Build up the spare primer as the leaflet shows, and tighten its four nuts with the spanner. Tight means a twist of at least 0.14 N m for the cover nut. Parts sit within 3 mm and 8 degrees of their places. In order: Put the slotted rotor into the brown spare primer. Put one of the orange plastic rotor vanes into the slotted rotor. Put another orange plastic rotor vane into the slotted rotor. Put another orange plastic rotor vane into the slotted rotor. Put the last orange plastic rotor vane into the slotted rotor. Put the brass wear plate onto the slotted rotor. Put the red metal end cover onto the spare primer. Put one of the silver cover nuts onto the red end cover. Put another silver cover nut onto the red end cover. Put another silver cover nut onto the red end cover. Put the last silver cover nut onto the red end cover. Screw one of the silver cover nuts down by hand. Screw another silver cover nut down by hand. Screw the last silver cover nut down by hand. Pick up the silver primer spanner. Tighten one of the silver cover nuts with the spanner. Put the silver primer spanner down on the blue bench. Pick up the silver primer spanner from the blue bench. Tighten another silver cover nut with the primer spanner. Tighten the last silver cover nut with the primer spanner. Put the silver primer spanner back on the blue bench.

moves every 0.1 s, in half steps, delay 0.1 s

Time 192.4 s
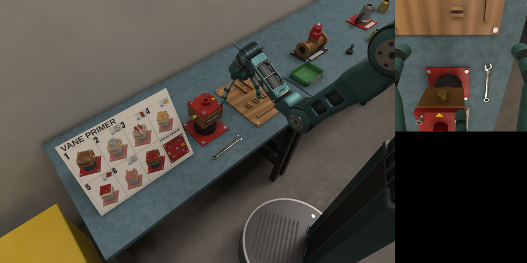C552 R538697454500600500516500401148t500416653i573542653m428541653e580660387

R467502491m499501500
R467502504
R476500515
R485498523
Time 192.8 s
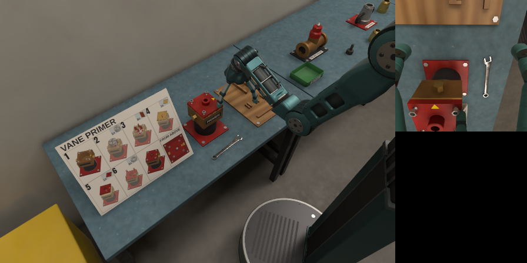C552 R532697453500600500516500401148t500416653i573542653m425543652e576658389

R497498527
R510500526m503498501
R526500525
R537500514m504498502
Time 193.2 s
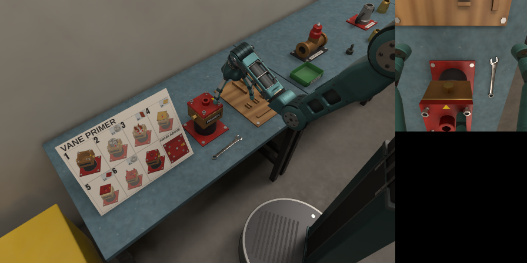C552 R531697458500600500516500401148t500416653i573542653m424544651e576657392

R540500487m505497502
R530500466m501499501
R516500468m499500500
hold
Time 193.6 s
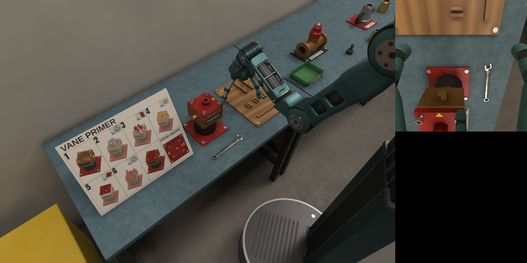C552 R539697455500600500516500401148t500416653i573542653m428541653e580660388

hold
R499502503
hold
hold
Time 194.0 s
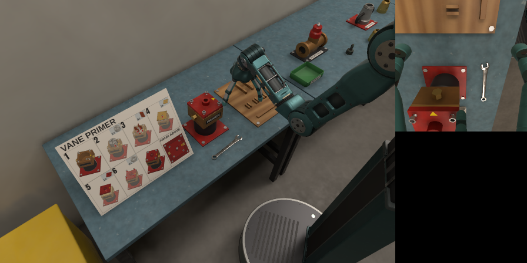C552 R539697454500600500516500401148t500416653i573542653m427542653e580660388

R486500490
R470500483
R464500490
R468500501
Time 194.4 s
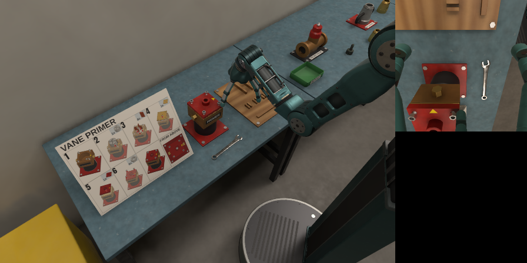C552 R535697452500600500516500401148t500416653i573542653m427542653e578659387

R473500514
R483500523m499500499
R496500529
R508500529m503498501
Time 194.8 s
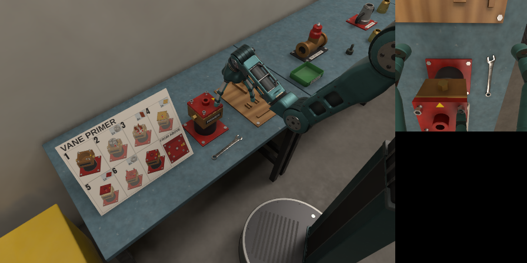C552 R530697455500600500516500401148t500416653i573542653m424544651e575657391

R525500523
R537500514m505497502
R538500488
R527498462m501499501
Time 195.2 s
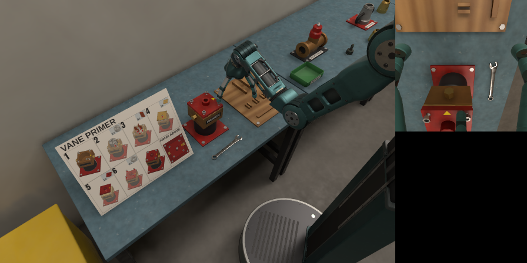C552 R536697459500600500516500401148t500416653i573542653m427542652e578658391

R500500460m499500500
R475500473
R466500489
R469500503
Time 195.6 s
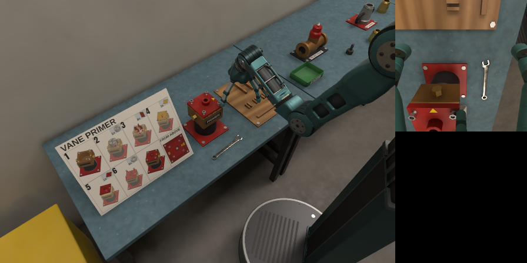C552 R534697452500600500516500401148t500416653i573542653m428542653e578659387

R476500515
R484500525
R496500529
R510500528
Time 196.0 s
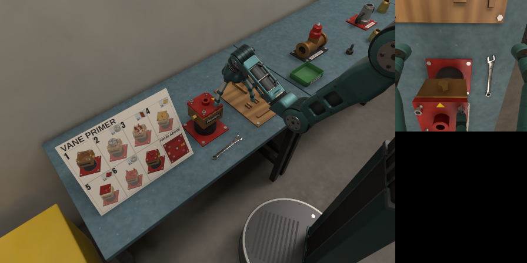C552 R530697455500600500516500401148t500416653i573542653m424544651e575657391

R525500523m504498502
R537500514
R538500486m504498502
R527498462
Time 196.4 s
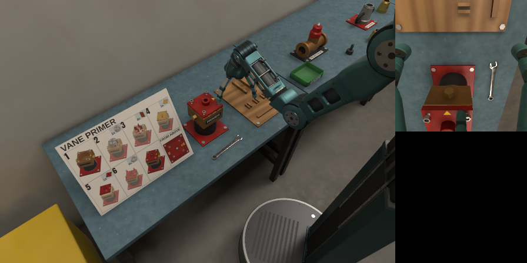C552 R536697459500600500516500401148t500416653i573542653m427542653e578658391

R501500461m500500499
R475500473m499501499
R466500489
R469502503
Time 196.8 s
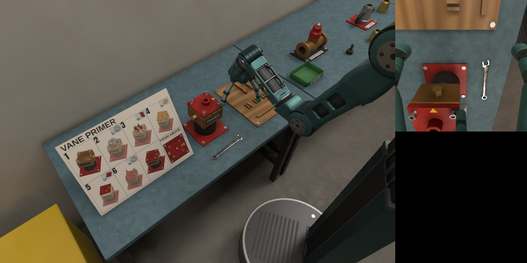C552 R535697452500600500516500401148t500416653i573542653m428542653e578659387

R476500515
R485498523
R497500527
R508502529m503498502
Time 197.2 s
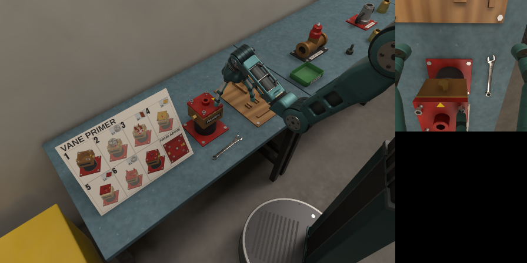C552 R530697455500600500516500401148t500416653i573542653m424544651e575657391

R524500525
R537498514m505497503
R540500487
R527500464m501499500
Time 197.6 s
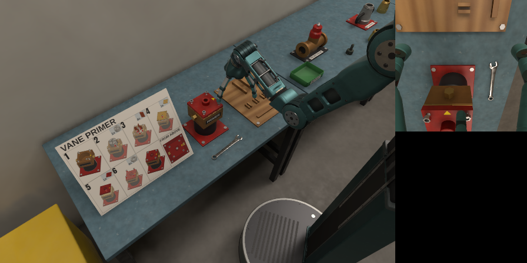C552 R536697459500600500516500401148t500416653i573542653m427542653e578658391

R500500460m499500499
R474500471
R464500490
R468500505
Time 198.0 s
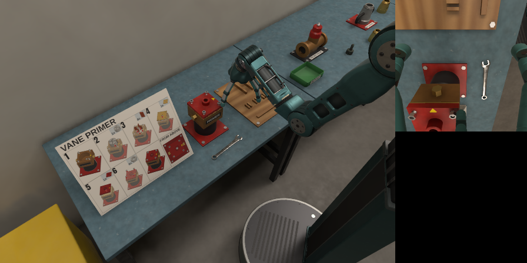C552 R535697452500600500516500401148t500416653i573542653m427542653e578659387

R478500515
R485500523
R497500527
R508500529m503498502
